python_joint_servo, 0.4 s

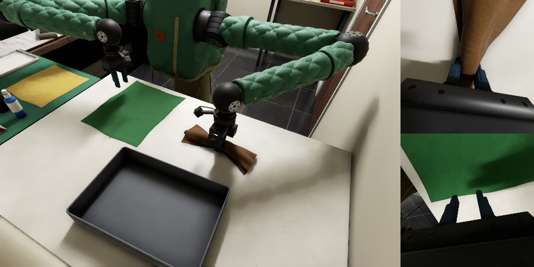R joints 101 35 -90 134 100 -88 11, 498 -21 861, 0 0 -100, 100 -5 0, 36. L joints -42 101 41 123 96 -84 -53, 593 478 812, 1 0 -100, -100 6 -1, 25. Torso joints 444. Base. Camera 1094 620 1404, -64 -28 -72, -44 90 4
right.servo_j([1.759, 0.612, -1.571, 2.332, 1.749, -1.544, 0.197])
right.gripper.move(0.036)
left.servo_j([-0.729, 1.770, 0.715, 2.143, 1.675, -1.459, -0.933])
left.gripper.move(0.025)
torso.move(0.444)
base.move(0.000, 0.000, 0.000)

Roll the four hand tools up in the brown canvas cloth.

left.servo_j([-0.701, 1.779, 0.724, 2.138, 1.707, -1.489, -0.940])
left.gripper.move(0.020)
